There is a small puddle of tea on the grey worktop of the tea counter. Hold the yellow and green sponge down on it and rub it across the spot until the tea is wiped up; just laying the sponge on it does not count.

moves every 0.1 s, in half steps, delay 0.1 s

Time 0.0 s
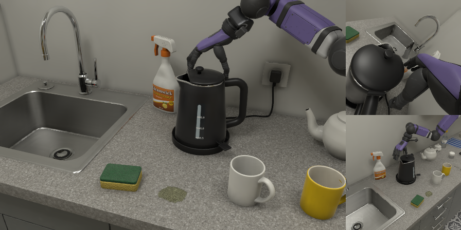C529 R526587471500600500405500532093t515490622i521603619m504605623r487605619l472601598e605558427

hold
R503496506500504503500
R508488514503508506500
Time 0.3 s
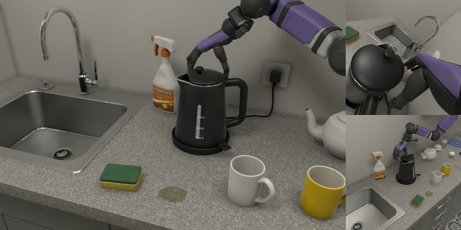C529 R526587471500600500405500532093t515490622i521603619m504605623r487605619l472601598e605558427

R517482520506514511500
R520476523507520516500
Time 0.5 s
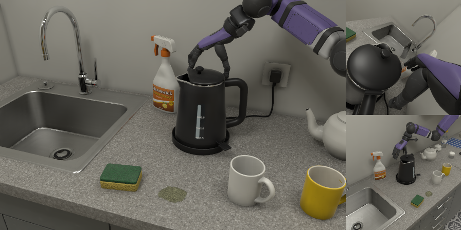C529 R527585473497600501407497536093t515490622i521603619m504605623r487605619l472601598e606559427

R524474522507524518500
R521470519507526518500
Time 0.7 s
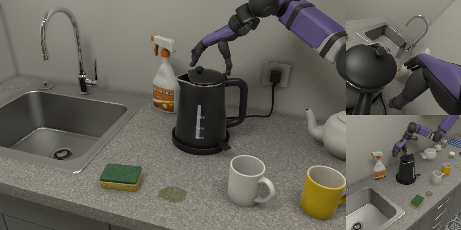C529 R529583476492600504410491543093t515490622i521603619m504605623r487605619l472601598e609561424

R520468512507526518500
R514462506507528518500
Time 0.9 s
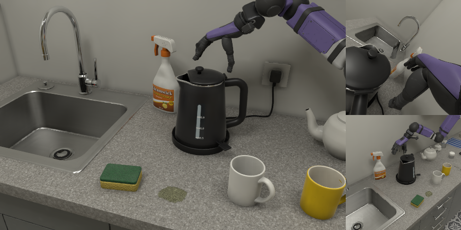C529 R531579477486599507415484551093t515490622i521603619m504605623r487605619l472602598e613564420

R510458502505528520500
R503454497504528521500
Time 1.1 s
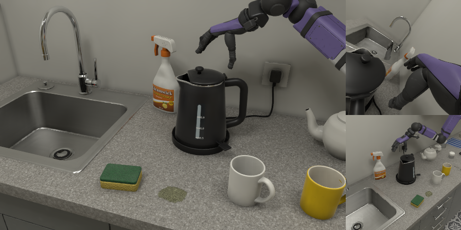C529 R532575478480597511422477558093t515490622i521603619m504605623r487605619l472602598e615567415

R499452496504526521500
R494454491503524520500
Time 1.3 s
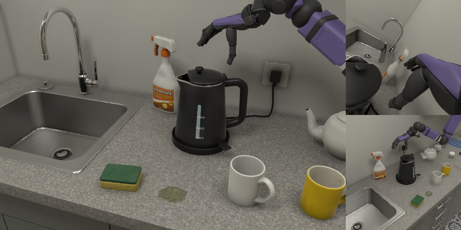C529 R532570478474595514430471565093t515490622i521603619m504605623r487605619l472602598e617569409

R494460491498522518500
R494468489496520515500
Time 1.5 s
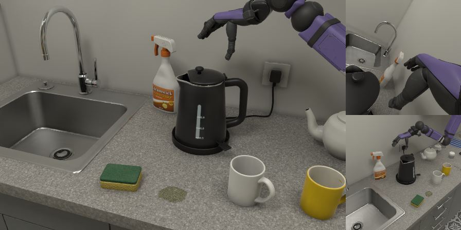C529 R531566477468593517438466570093t515490622i521603619m504605623r487605619l472602598e618570404

R494478489496516513500
hold
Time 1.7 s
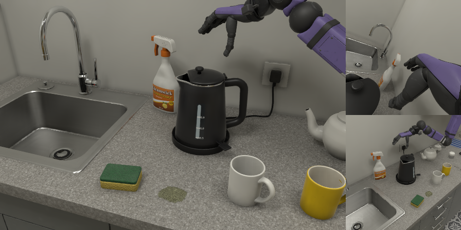C529 R530563476465592517444465575093t515490622i521603619m504605623r487605619l472602598e618571401

R500498500500504503500
hold
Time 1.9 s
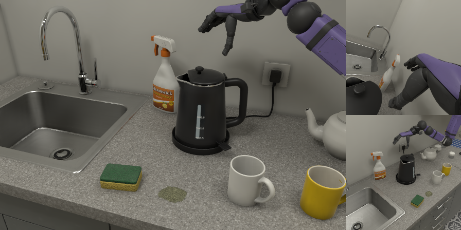C529 R530562475463591517447464576093t515490622i521603619m504605623r487605619l472602598e617571400

hold
hold
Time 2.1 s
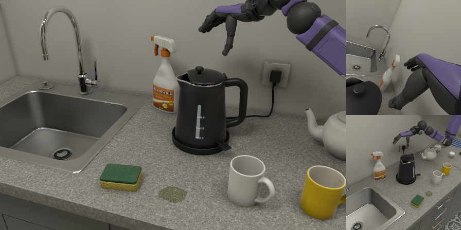C529 R530562475463591517447464577093t515490622i521603619m504605623r487605619l472602598e617571400

B500502500
B500510500
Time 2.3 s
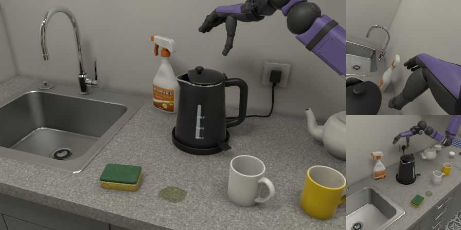C529 R530562475463591517447464577093t515490622i521603619m504605623r487605619l472602598e617571400

B500523500
B500537500
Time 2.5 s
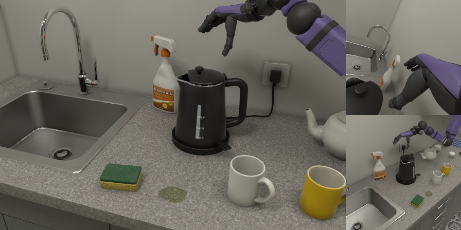C529 R529562473463591517447464577093t515490622i521603619m504605623r487605619l472602598e617571399

B500549500
B500558500
